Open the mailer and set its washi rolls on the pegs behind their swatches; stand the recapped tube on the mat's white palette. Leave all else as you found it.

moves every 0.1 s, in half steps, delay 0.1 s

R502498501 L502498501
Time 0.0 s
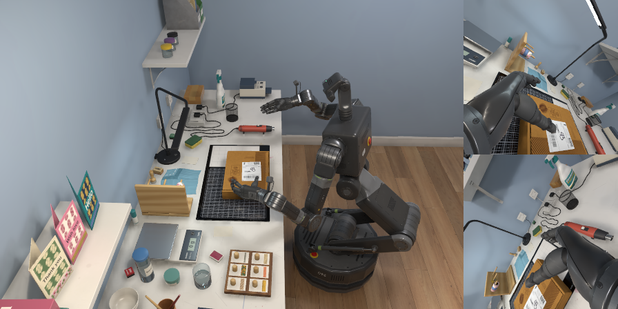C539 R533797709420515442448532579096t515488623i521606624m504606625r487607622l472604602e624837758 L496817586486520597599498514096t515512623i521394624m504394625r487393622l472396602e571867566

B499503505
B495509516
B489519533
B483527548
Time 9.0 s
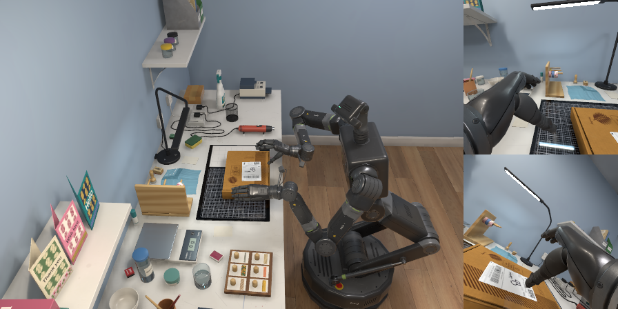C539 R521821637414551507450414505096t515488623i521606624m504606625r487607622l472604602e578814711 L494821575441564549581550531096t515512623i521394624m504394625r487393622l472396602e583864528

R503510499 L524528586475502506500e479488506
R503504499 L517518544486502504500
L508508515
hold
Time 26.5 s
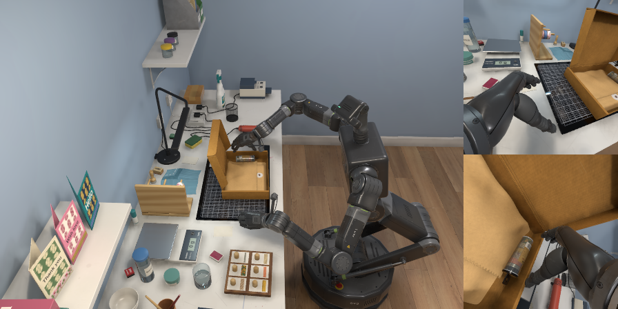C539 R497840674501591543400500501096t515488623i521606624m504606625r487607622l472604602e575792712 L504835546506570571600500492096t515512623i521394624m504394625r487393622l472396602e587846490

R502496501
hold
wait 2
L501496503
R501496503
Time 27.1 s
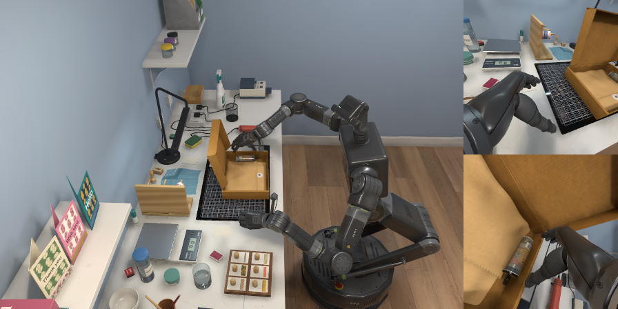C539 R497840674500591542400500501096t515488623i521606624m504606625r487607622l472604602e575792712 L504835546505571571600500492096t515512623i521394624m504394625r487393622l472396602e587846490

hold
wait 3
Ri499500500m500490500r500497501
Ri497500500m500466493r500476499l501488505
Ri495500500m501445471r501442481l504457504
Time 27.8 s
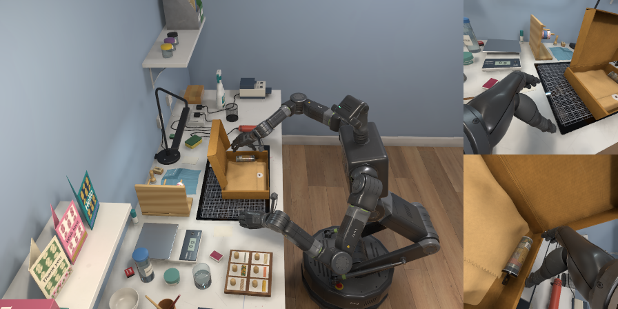C539 R497840675500591542400500501096t515488623i521606624m504604625r487606622l472604602e575792712 L504835547505571571600500492096t515512623i521394624m504394625r487393622l472396602e587846490

Rm502451457r502440455l507438480
Ri497500500m502474462r503463450l506451456
Rm501493480r501489468l503479458
Rm500498493r501499489
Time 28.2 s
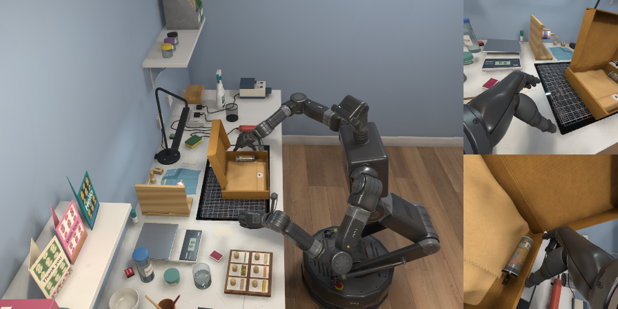C539 R497840675500591542400500501072t515488623i516604624m506545585r490540581l478541584e575792712 L504835547505571571600500492096t515512623i521394624m504394625r487393622l472396602e587846490

Rm500500495l500501492
Rt499498499i506507498m500500496r500500498
Rt498489495i507510496
Ri506510496
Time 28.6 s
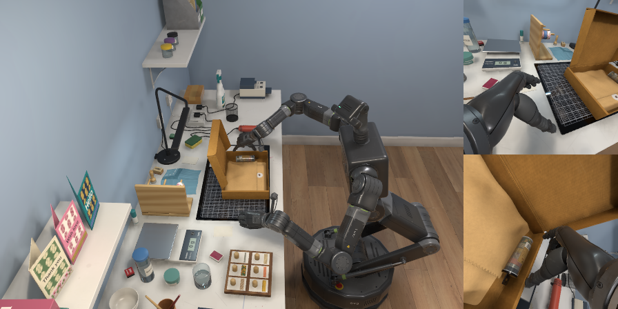C539 R497840675500591542400500501073t515487623i517607623m506544575r490539570l479539561e575792712 L504835547505571571600500492096t515512623i521394624m504394625r487393622l472396602e587846490

Ri503511495
Ri502511494
hold
hold
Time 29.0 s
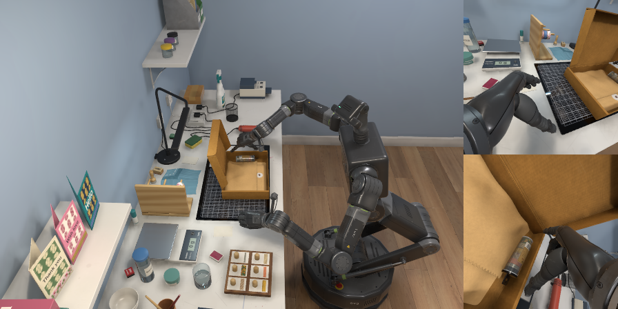C539 R497840675500591542400500501090t513477618i523620617m506544574r490539569l479539560e575792712 L504835547505571571600500492096t515512623i521394624m504394625r487393622l472396602e587846490

hold
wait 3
Lr500502501
Li501500500m501500500r500525500l501510505
Li502500500m502500500r501555484l504540505
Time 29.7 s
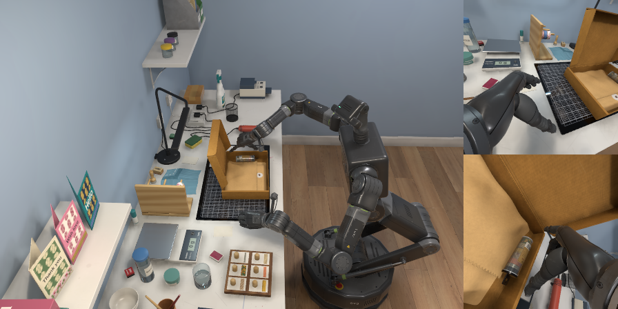C539 R497840675500591542400500501092t513477618i524625615m506544574r490539569l479539560e575792712 L504835547505571571600500492096t515512623i521394624m504394625r487395622l472396602e587846490

Li502500500r502559458l507562483
Lr502537446l506551456
Lr501512463l503524457
Lr501501485l500502474
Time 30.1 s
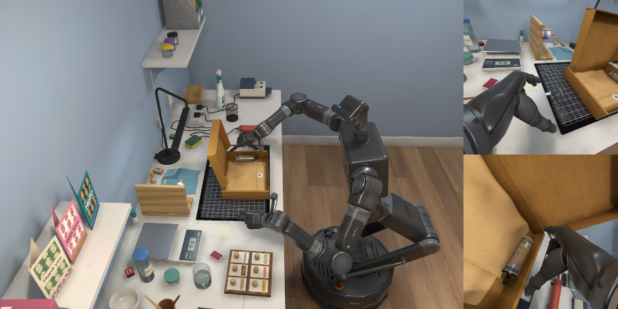C539 R497840675500591542400500501092t513477618i524624615m506544574r490539569l479539560e575792712 L504835547505571571600500492096t515512623i523394624m506394625r489460574l479462576e587846490

Lr501500496l500500494
Ll501500498
Lr500500499l501500498
Ll501500498
Ll500500499
Ll500499499
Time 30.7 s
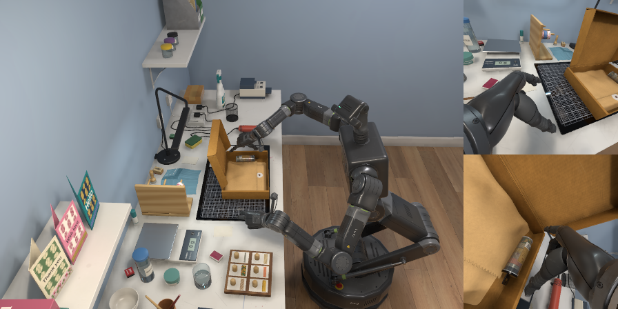C539 R497840675500591542400500501092t513477618i524625615m506544574r490539569l479539560e575792712 L504835547505571571600500492096t515512623i523394624m506394625r490460566l479461560e587846490

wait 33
R503518503500502500500
R505538504
R505552504
R503550503e500518500
R504542501e500512500
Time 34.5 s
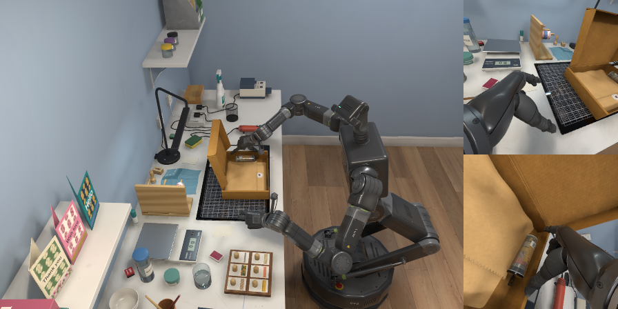C539 R497846675501590543400500502092t513477618i524625615m506544574r490539569l479539560e575795712 L504835547505571571600500492096t515512623i523394624m506394625r490460566l479461560e587846490

R502530501
R503514499
R502504501
hold
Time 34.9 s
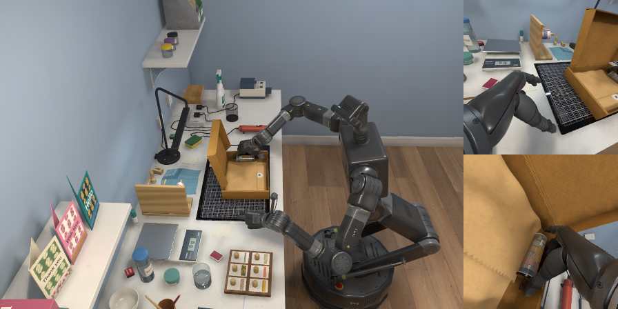C539 R498853675501591542400500502092t513477618i524625615m506544574r490539569l479539560e575797712 L504835547505571571600500492096t515512623i523394624m506394625r490460566l479461560e587846490

hold
Rt502513505i496493504r500501497l500500499 L504502501t500494501i500505501m500502500
Rt501516506i491477510 L504504501t500488501i500510501m500507500
Rr500501498 L502506501t500484501i501514501m500512500
Rt501507503i496490504 L500506500t500486500i501512500m500512500
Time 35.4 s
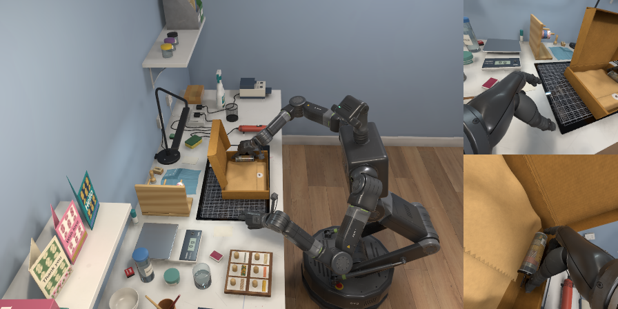C539 R498853675501591542400500502081t514483621i519615620m506544574r490540566l478539560e575797712 L504835547505571571600500492093t515506624i523400625m506396625r490460566l479461560e587846490

Rt501515506i501490504m500500499r500500499 L502508501t500494500i500511500m500512500
Rt500517506m500500497r500500498l501500498 L504510501t500494500i500504500m500511500
Rt500516505i502492503r500500497 L504510501i500504500m500505500
Rm500500497l500501498 L502510501t500498500i500499500
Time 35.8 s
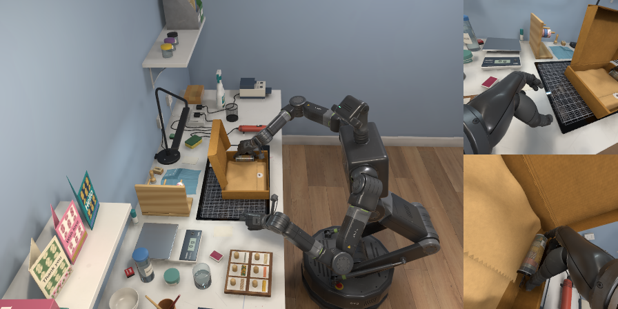C539 R498852675501591542400500502077t513484622i515609623m506544573r490540565l479539559e575797712 L504837547505571571600500492065t515493624i524414626m506412625r490460566l479461560e588847490

Rt499514504r500501498 L500508500t500492500i500504500m500502500r500500499
R502498501 L502508501t500499500i500502500r499500500
R504472501 L502510501t500494500i500503500m500503500r500500499
R506440500t498513503 L502508501t500503500i500500499r500500501
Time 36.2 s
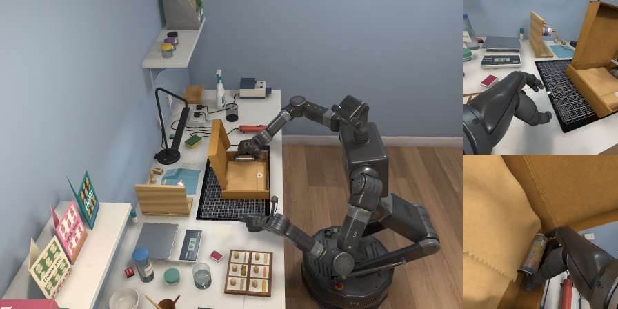C539 R498852675501591542400500502075t513486622i516609622m506544570r490541563l478540557e575797712 L504839546505571571600500492056t515487624i524417626m506415625r490460566l479461559e589848490

R508410501l501500499 L502506501i500499500
R513404494500498500500i500490504 L504504501i500499500
R511418468497486497500t500511503e499462497 L504506501
R511440436494472494500e489468488 L502504501
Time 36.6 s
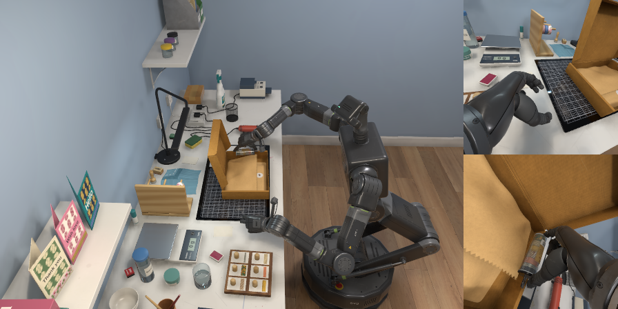C539 R499839675500591542400500502074t511488623i517610622m506544570r490541562l479540556e576792713 L504841547505571571600500492058t515489624i524416625m506417625r490460567l479461560e590849490

R509468412492462493500e480482478
R507486403490460492500e478496478 Lr500500499
R507496399491458490500t501514504i499492503e474500472 L502498501
R507498397491456490500t504508502i498492502e474502472
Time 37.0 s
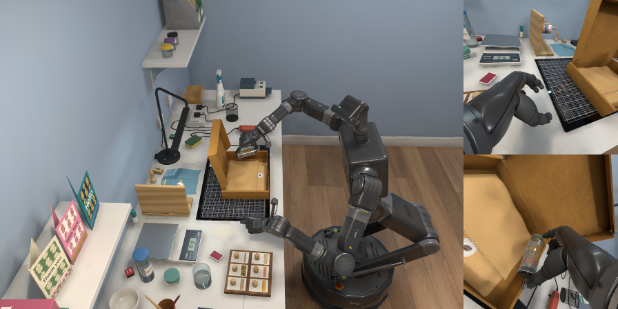C539 R500831660496593538402504479065t511493624i517602625m506544570r490541562l479540556e574787710 L504842547505571571600500492058t515490624i524416625m506417625r490460566l479461560e591849490

R507498397490454492500t503505501i498493501m500500499r500500499e471504467
R507500399488456492500t502496499i498499500m500500504r500499504l500499504e470506464
R506498401489456490500t501503501i500495501m500500503r500500503l500499502
R507496399489456490500t501494498i500504498m500500504r500500503l500499503
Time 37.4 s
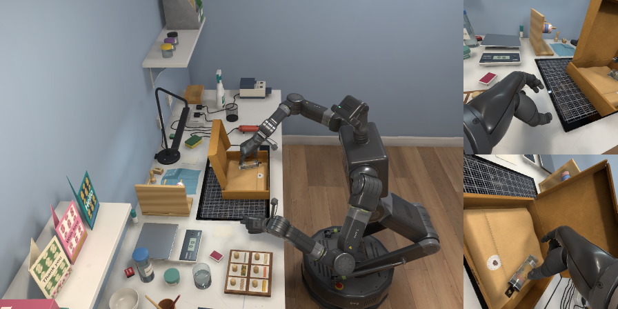C539 R501831639491595530413507451053t515501626i515594627m506544571r490540563l479540557e568788704 L504842547505571571600500492058t515490624i524416625m506417625r490460566l479461559e591849491

R507496399490456492500t500503500i500496500m500500501l500500501
R507498399490456492500t500512501i500488501m500500497r500500498l500501498
R506498401490456492500t500497499i500504499m500500501r500500501l500500501
R507498399488456492500m500500501r500500501l500500501e468510439
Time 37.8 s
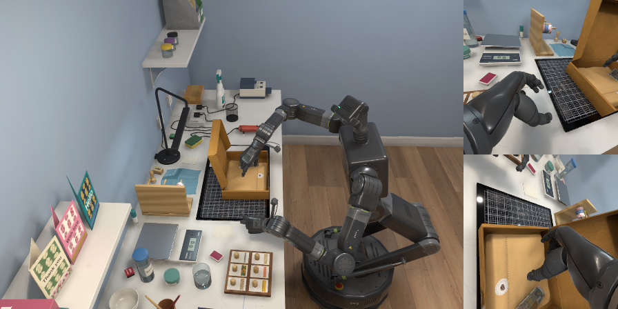C539 R502831618490597521432509427050t515502626i515590627m506544573r490540565l479539559e561790694 L504842546505571571600500492058t515490624i524416625m506417625r490460566l479461559e591849490

R506498401488456492500t500490498
R506498401488456492500
R505498398490456492500
R504500400490458492500
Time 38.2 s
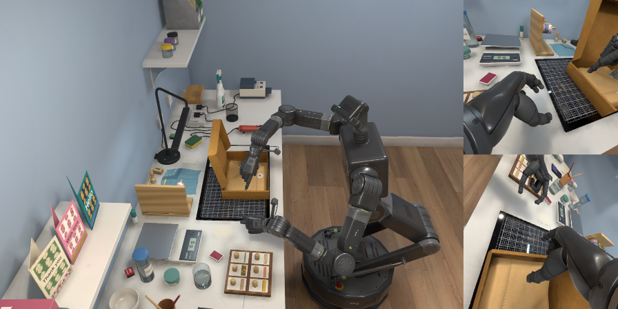C539 R503831598491599510458506409060t515496625i515598625m506544574r490540566l478539560e555792681 L504842546505571571600500492058t515490624i524416625m506417625r490460566l479461559e591849490

R506506401490458492500
R505520411490460492500
R504552438493472496500e493534434
R502578469496486499500
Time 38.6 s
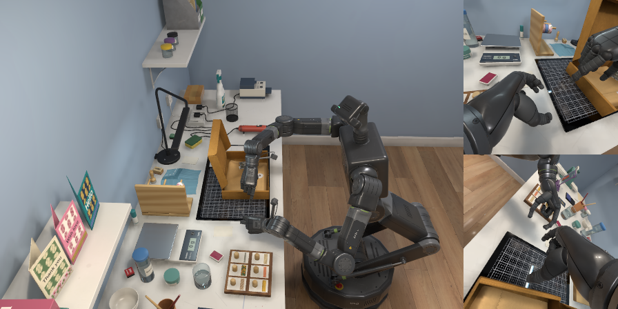C539 R503833578495600502486502401060t515496624i515598625m506544574r490540566l478539560e551797663 L504842546505571571600500492058t515490624i524416625m506417625r490460566l479461559e591849490

R502590494498496499500
R504582501
R503560503
R501540503
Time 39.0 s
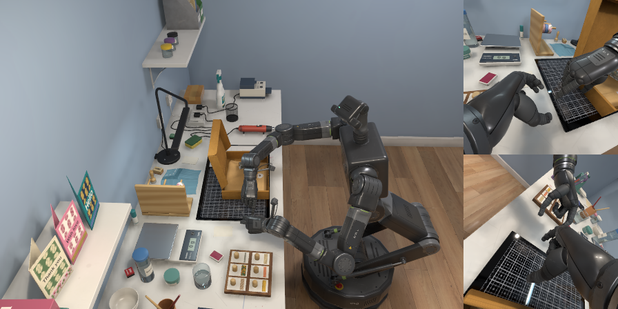C539 R503849574497600500492500400060t515496624i515598625m506544574r490540566l478539560e551806659 L504842547505571571600500492058t515490624i524416625m506417625r490460566l479461559e591849491

R501518503
hold
hold
hold
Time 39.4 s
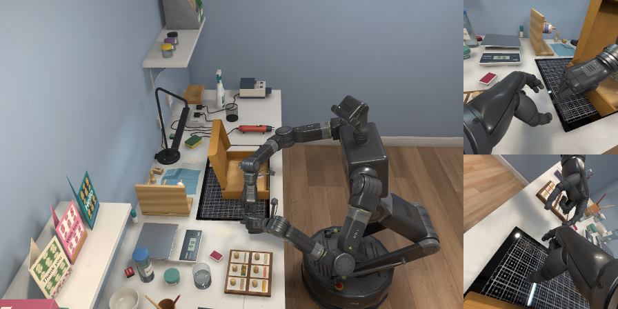C539 R503855574497600500492500400060t515496624i515598625m506544574r490540566l478539560e552809659 L504842546505571571600500492058t515490624i524416625m506417625r490460566l479461559e591849490

R502464501500514500500t500505500i500494500
R502430501500528500500t500511500i500488500e494452517
R501398503499544502500t500511500i500489500
R502398511497550501500t500503500i500497500
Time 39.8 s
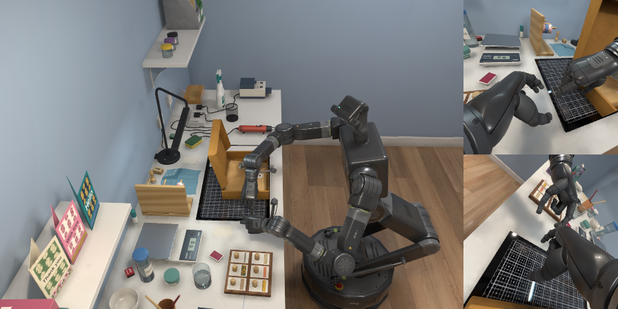C539 R503846573497600501480500402048t515503625i515589625m506544574r490540566l478539560e551806661 L504842546505571571600500492058t515490624i524416625m506417625r490460566l479461559e591849490

R504420533492556504500t500512500i500488500m500500498r500500498l501500498
R502454556486560504500t500502500i500498500m501500500r500499500l501500500
R503482573484560505500t500508500i500491500m500500499r500500499l500500499
R502490575481560506500t500497500i500505500m500500501r500500501l500500501
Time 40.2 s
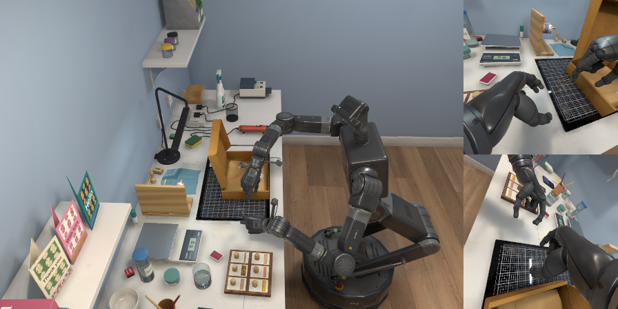C539 R503833581494600496445493417037t515511625i515582625m507544573r490540565l479539559e552795671 L504842546505571571600500492058t515490624i524416625m506417625r490460566l479461559e591849490

R502492575481560506500i500504500
R502494575481560506500e528508567
R503494577481560506500e528510560
R503494577481560506500
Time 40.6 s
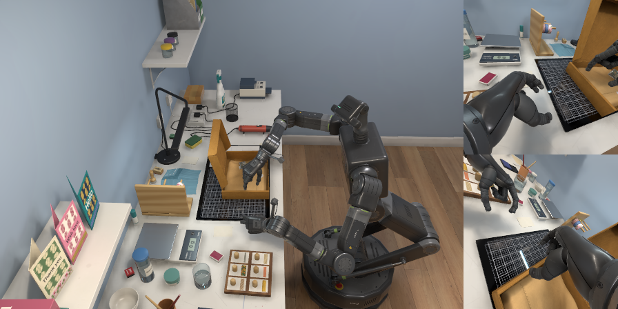C539 R503832595485598488417481447040t515509625i515585625m506544574r490540566l479539560e557797687 L504842546505571571600500492058t515490624i524416625m506417625r490460566l479461559e591849491

R502496575481560506500
R502496577481562506500
R504496575483562507500
R506498576483562507500e517518525
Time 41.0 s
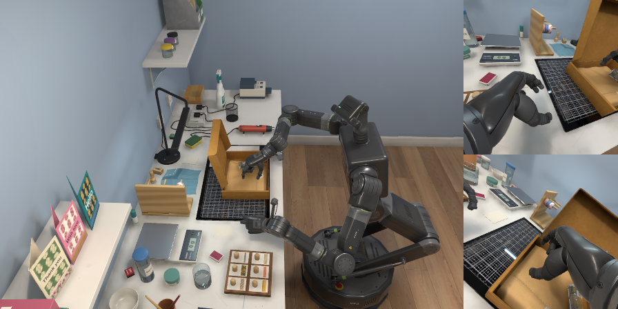C539 R503831610475595483405472487041t515509625i515585625m506544574r490540566l479539560e562800696 L504842546505571571600500492058t515490624i524416625m506417625r490460566l479461559e591849490

R509504575483560507500e515516518
R511508573481560506500e514520515
R513512574481560506500e511524510
R514514572484560505500e508526507
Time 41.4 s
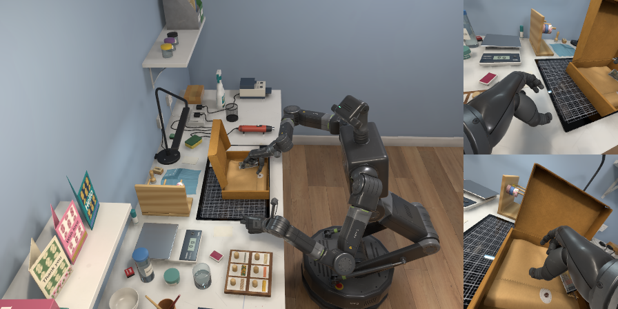C539 R504832624463591483410469530041t515509625i515585625m506544574r490540566l479539560e566804700 L504842546505571571600500492058t515490624i524416625m506417625r490460566l479461559e591849490

R515514575484562505500e508526503
R514512572483562507500e506524500
R514512572481562506500e506524500
R514514572481560506500e506526500
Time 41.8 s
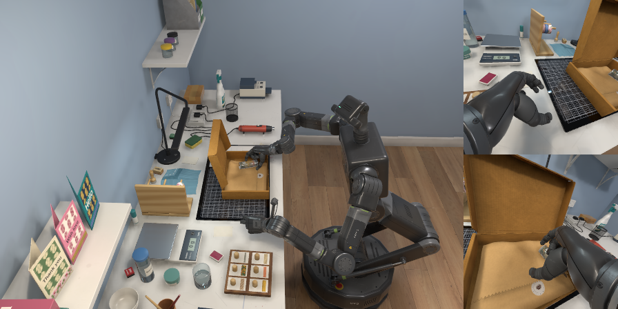C539 R506834639453588490431471567041t515509625i515585625m506544574r490540566l479539560e568809702 L504842546505571571600500492058t515490624i524416625m506417625r490460566l479461559e591849490

R514514572482560504500e504518501
R512514570484558505500e498470506
R510510558486550504500e493432508
R507504549490540505500e493424508
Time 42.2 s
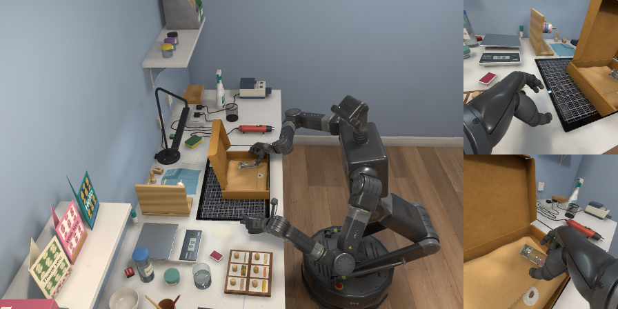C539 R508837652447585498464479591041t515509625i515585625m506544574r490540566l479539560e569811703 L504842547505571571600500492058t515490624i524416625m506417625r490460566l479461559e591849490

R507504530493524502500e495458503
hold
R502498501499502497500
hold
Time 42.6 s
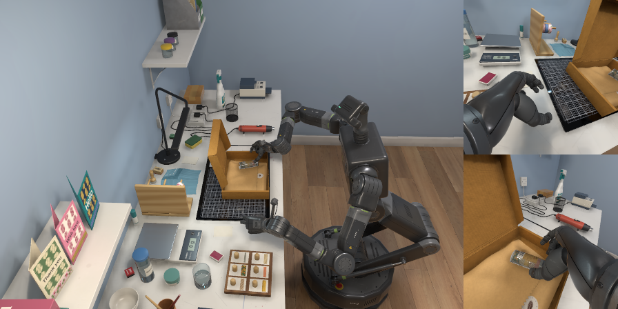C539 R509838658446584503478482596041t515509625i515585625m506544574r490540566l479539560e568801704 L504842547505571571600500492058t515490624i524416625m506417625r490460566l479461559e591849491

hold
R502498501
L502498501
Rt500499500i500501500m500500501
Rt500495500i501506501m499501512r500500503l500500501
Rt500488500i503514500m498510532r499502527l501498514
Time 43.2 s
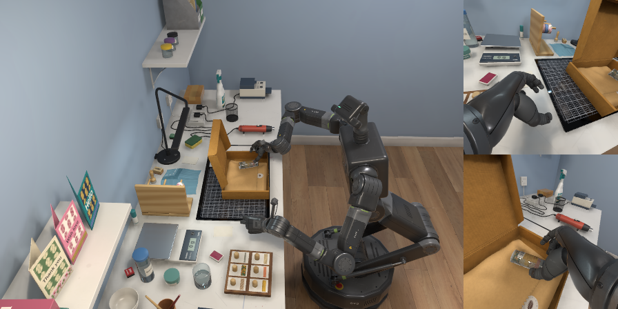C539 R509838657446584503478483596042t515508625i515586626m506544575r490540566l479539560e568801704 L504842547505571571600500492058t515490624i524416625m506417625r490460566l479461559e591849490

Rt500483499i505514500m498539546r496527551l499510538
Rt500485498i505513498m499559536r496560549l493542546
Rt500491498m500551517r498558527l492562528
Rr501538505l495550505
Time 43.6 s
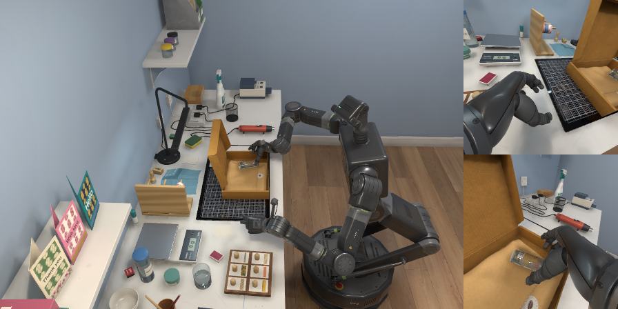C539 R509838657446584503478483596091t515490624i520603625m504590625r486580622l475563607e568801704 L504842546505571571600500492058t515490624i524416625m506417625r490460566l479461559e591849490

Rr501516498l499526493
Rl500509495
R502500501t500507501i500498500m500497500r500500499l500496502
R494504500502502494500t500513501i500492500m500491500r500492500l500490504
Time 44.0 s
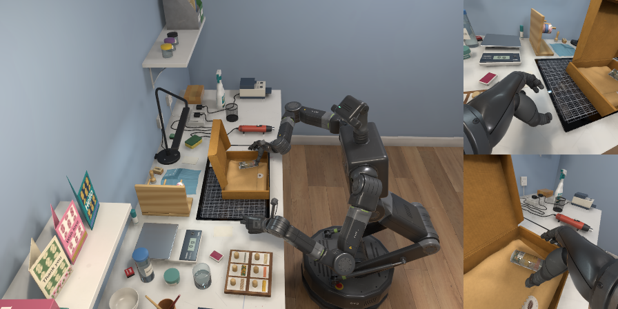C539 R509838658446584503478483596096t515488623i521604625m504606625r487606622l473599605e568801704 L504842546505571571600500492058t515490624i524416625m506417625r490460566l479461559e591849490

R486510497503504486500t500516501i500490500m500488500r500488500l500488504
R480514495505504480500t500513500i500492499m500488500r500488500l500491502
R480516495505504479500t500507500i500491499m500488500r500489500
R480516495505504480500t500507500i500490500m500489500r500489500e481490475
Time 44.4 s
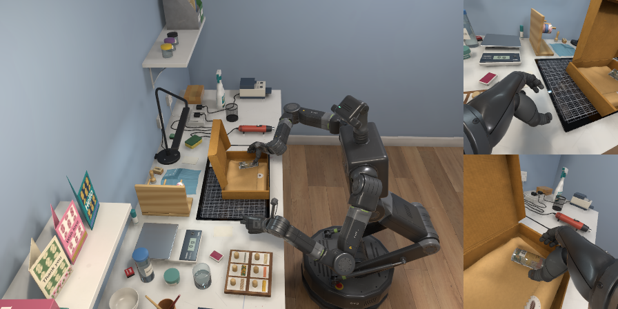C539 R506841657455589506478482596071t515506624i521592625m504592625r487592622l473585610e566801701 L504842546505571571600500492058t515490624i524416625m506417625r490460566l479461559e591849490

R482516498503502484500t500509500i500497500m500499500r500495500l500502500e482484477
R487516500503502491500t500502500i500498500m500499500r500499500l500500499e489484484
R491518501502500494500t500502500i500497500m500498500r500498500l500499500e493494489
R493516502t500511499i500491500m500494499r500498500e496498492
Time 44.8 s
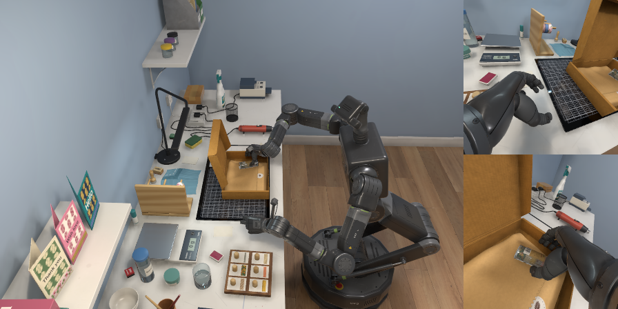C539 R503844656464593509478482596058t515512624i521585625m504586625r487585622l473585609e563799697 L504842546505571571600500492058t515490624i524416625m506417625r490460566l479461559e591849490

R494518504t500499500i500498500m500497500
R494518504t500497500
R494518504
R495518503
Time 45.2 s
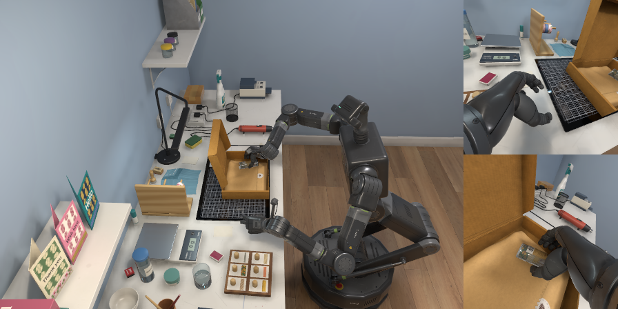C539 R501848657464593509478482596054t515513624i521582625m504582625r487583622l472585610e562800696 L504842546505571571600500492058t515490624i524416625m506417625r490460566l479461559e591849490

R495516503
R497510501
hold
hold
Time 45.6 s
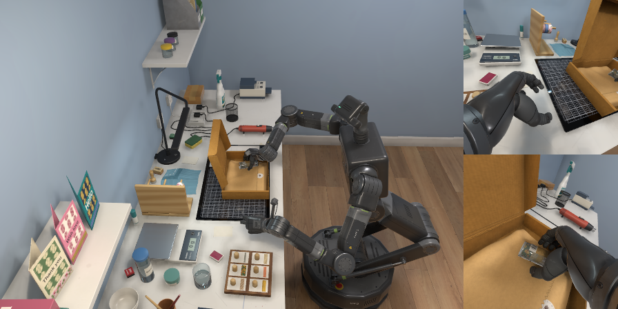C539 R500851657464593509478482596055t515512624i521582625m504582625r487583622l472585610e562801695 L504842546505571571600500492058t515490624i524416625m506417625r490460566l479461559e591849490

hold
Rt500505500i500495500m500495500r500495500l500496500
hold
Rt500505500i500495500m500495500r500495500
Rt500504500i500495500m500495500r500495500l500497500
Rt500504500i500495500m500495500r500495500l500496500
